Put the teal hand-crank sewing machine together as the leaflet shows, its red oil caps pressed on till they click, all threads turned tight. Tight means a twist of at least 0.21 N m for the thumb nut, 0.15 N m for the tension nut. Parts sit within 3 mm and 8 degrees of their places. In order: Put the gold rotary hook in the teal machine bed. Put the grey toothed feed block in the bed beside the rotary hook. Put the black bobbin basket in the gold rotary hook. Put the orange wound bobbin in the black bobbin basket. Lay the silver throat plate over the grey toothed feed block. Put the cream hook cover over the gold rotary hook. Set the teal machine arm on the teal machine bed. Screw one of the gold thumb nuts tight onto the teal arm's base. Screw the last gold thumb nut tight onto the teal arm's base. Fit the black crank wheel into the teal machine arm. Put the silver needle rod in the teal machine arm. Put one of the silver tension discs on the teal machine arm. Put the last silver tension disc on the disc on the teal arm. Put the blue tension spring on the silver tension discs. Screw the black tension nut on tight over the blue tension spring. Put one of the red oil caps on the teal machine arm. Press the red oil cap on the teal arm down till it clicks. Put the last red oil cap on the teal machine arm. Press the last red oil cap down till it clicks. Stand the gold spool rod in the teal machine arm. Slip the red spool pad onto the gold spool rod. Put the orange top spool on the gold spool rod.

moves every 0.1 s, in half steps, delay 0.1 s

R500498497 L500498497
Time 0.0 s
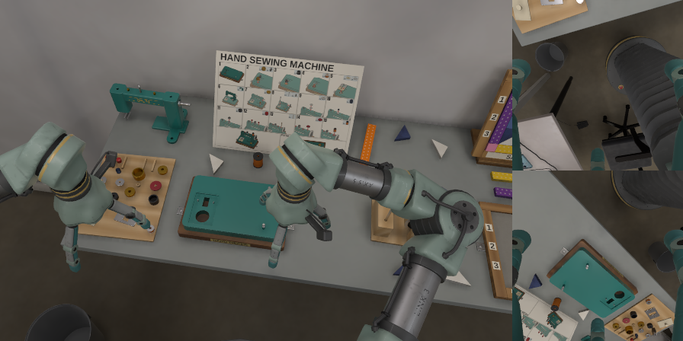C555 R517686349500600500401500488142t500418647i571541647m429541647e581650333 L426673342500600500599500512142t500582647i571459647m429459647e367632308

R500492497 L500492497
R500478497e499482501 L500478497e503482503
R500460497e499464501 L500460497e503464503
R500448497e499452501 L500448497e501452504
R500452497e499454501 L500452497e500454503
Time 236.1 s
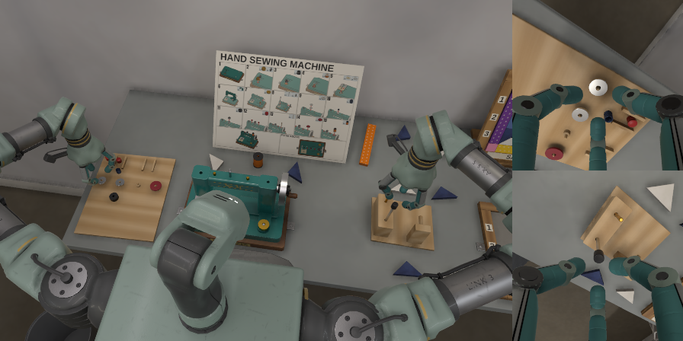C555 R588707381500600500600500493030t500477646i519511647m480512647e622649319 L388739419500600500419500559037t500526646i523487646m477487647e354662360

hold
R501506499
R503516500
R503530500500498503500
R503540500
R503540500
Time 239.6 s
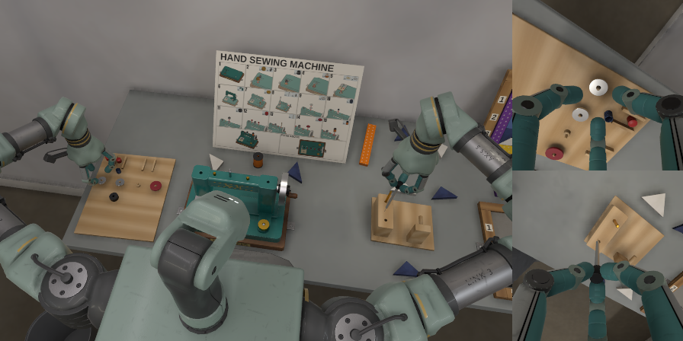C555 R585697385498600500599502490009t500487646i510506646m488506646e620645323 L388739419500600500419500559037t500526646i523487646m477487647e354662360

R380426549499534499500
R370432542500536500500
R366436538500536500500
R363442532500536500500
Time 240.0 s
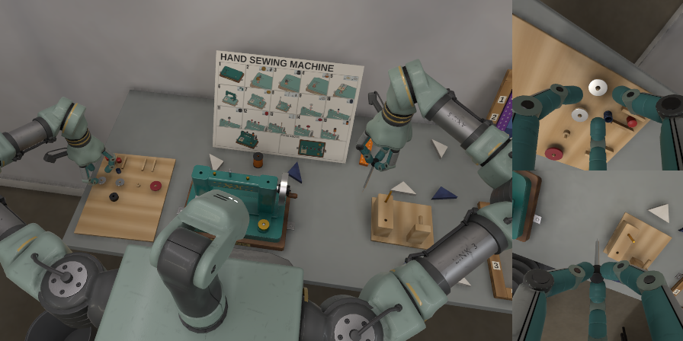C555 R568686394499600500596501473009t500487646i510506646m489507646e611638338 L388739419500600500419500559037t500526646i523487646m477487647e354662360

R360446529500534500500
R357452526500534500500
R356456522500534500500
R354458518500534500500
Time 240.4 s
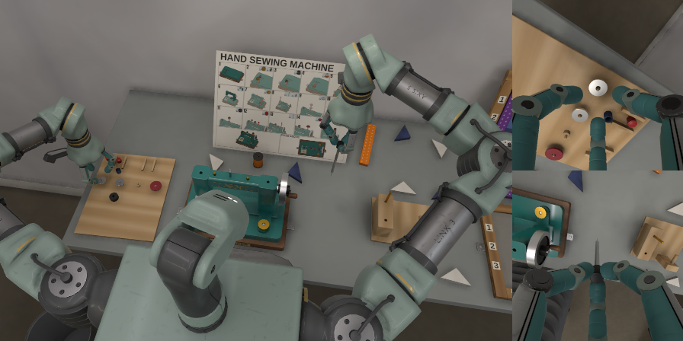C555 R546677400499600499590501456009t500487646i510506646m489507646e597632352 L387739419500600500419500559037t500526646i523487646m477487647e354661360

R354460515500536500500
R353462511501536499500
R351466509503536500500
R351468507501534501500
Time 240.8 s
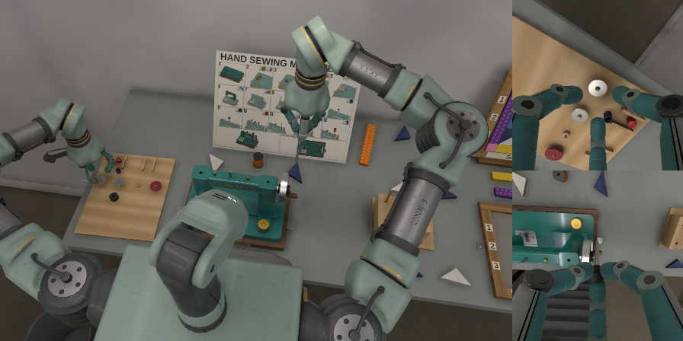C555 R523671403499600499580500439009t500487646i510506646m489507646e580627364 L387739419500600500419500559037t500526646i523487646m477487647e354661360

R351472504501534501500
R352476498500534500500
R352480493500536500500
R350486485500536500500
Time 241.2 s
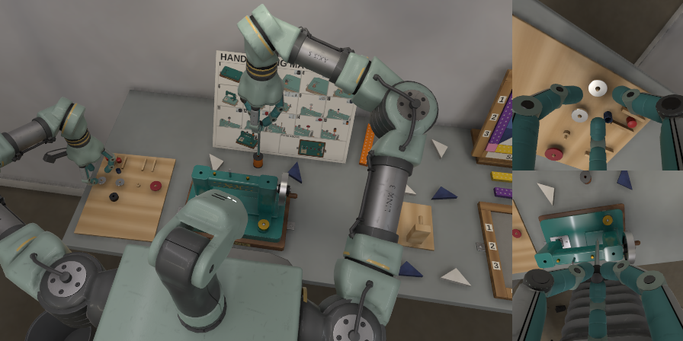C555 R500667405500600500567500426009t500487646i510506646m489507646e560624371 L387739419500600500419500559037t500526646i523487646m477487647e354661360

R354492478500534500500e361502519
R370500469500530500500e381512514
R393508463500524500500
R424514463501516501500
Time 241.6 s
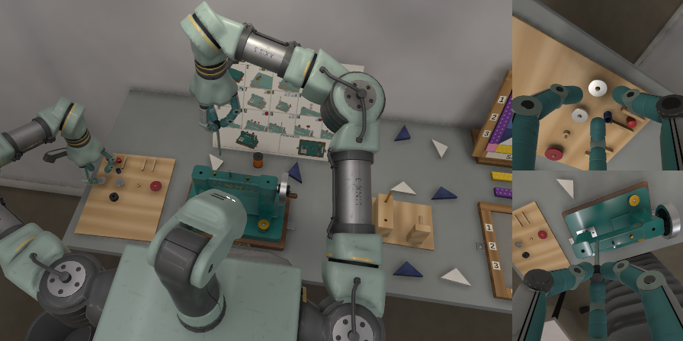C555 R477666403500600500552499415009t500487646i510506646m489507646e539623375 L387739419500600500419500559037t500526646i523487646m477487647e354661360

R453514467
R477510477
hold
hold
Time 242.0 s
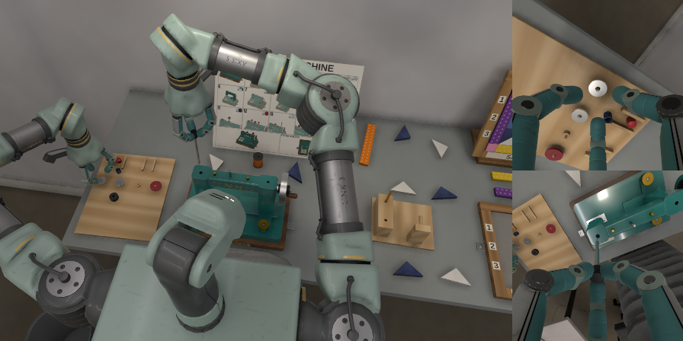C555 R466668398500600500546500411009t500487646i510506646m489507646e531625376 L387739419500600500419500559037t500526646i523487646m477487647e354661360

hold
hold
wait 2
R504498496
hold
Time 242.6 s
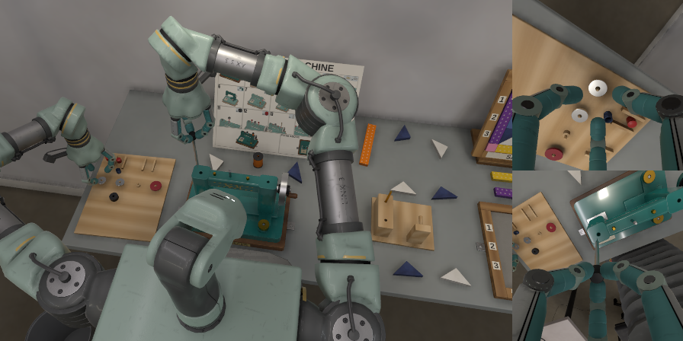C555 R466668397500600500546500411009t500487646i510506646m489507646e531626376 L387739419500600500419500559037t500526646i523487646m477487647e354661360

hold
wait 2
R506504497
R508512497501500499500
R508522497
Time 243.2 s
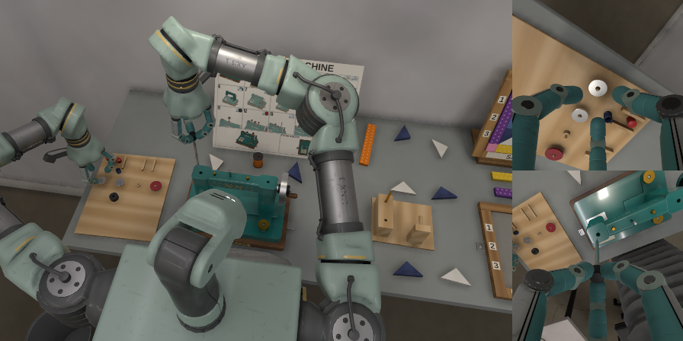C555 R466669397500600500546500411009t500487646i510506646m489507646e532626376 L387739419500600500419500559037t500526646i523487646m477487647e354661360

R506530497m512493493
R503534497
R503536497
R503530497
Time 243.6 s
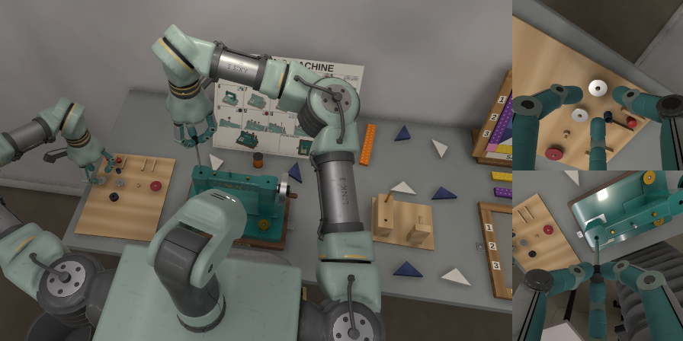C555 R467673397501600500546500411009t500487646i510506646m489506646e533629377 L387739419500600500419500559037t500526646i523487646m477487647e354661360

R503524497
R503516497
R503512497
hold
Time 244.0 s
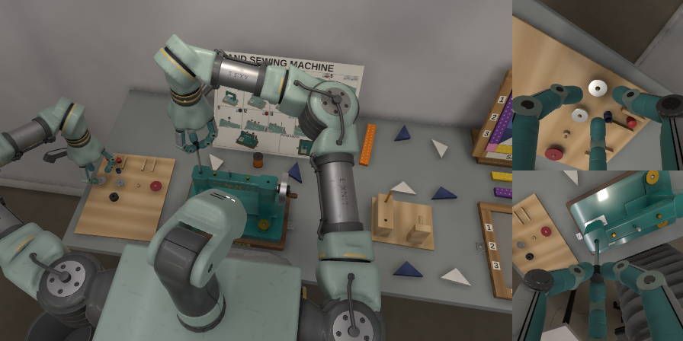C555 R467677397501600501546500411009t500487646i510506646m489506646e533632378 L387739419500600500419500559037t500526646i523487646m477487647e354661360

R501504496
hold
hold
hold
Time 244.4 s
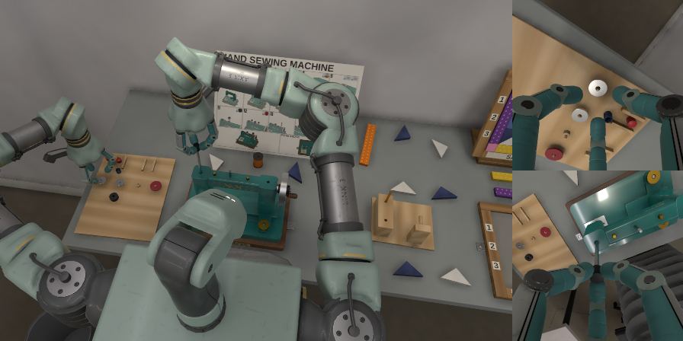C555 R467679397501600501546500411009t500487646i510506646m489506646e533633378 L387739419500600500419500559037t500526646i523487646m477487647e354661360

R503504497 L503504497
R503516497t500518490i479487485m522488486 L503514497
R503534497t500527482i469481472m532482473 L503530497
R503550497t500529480i467480469m534481470 L501540499
